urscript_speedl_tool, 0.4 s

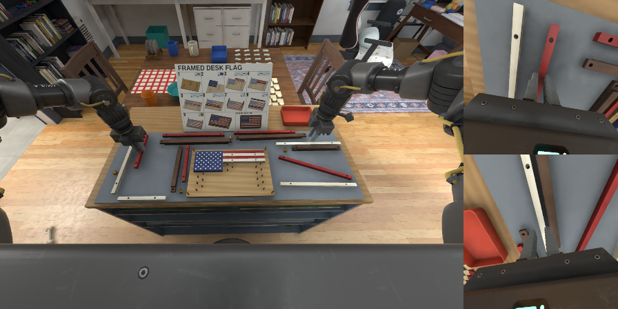R 356 569 477, 0 100 0, 1 0 -100, 17. L -405 595 431, 0 100 0, 100 0 3, 12. Base. Head 0 56. Camera 638, 0 83 56, 100 0 0

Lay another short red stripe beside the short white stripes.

speedl(in_tool([0.000, 0.000, 0.000, 0.00, 0.00, 0.00]), a=5) # right
rq_move(215) # right
speedl(in_tool([-0.026, 0.127, -0.093, 0.00, 0.03, -0.44]), a=5) # left
rq_move(255) # left
set_base([0.000, 0.000, 0.000])
set_head([0.00, 0.00])
